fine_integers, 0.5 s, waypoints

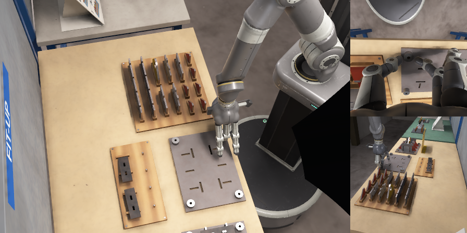R 360 -145 37, 4 5 -100, 60 80 6, 29, tips 0 -27 175, 30 105 172, 0 26 178, -30 99 175. Base. Camera 1134 242 1477, -41 -33 -85, -66 75 3
36030,-14536,3664,9831,29543,922,2940,0,-2704,17499,3035,10469,17242,0,2566,17761,-3034,9851,17517,0,0,0

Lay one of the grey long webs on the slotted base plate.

36739,-20469,9501,13717,27845,954,3650,0,-3104,17599,3034,12023,16033,0,2876,17814,-3034,12195,15958,12,0,0
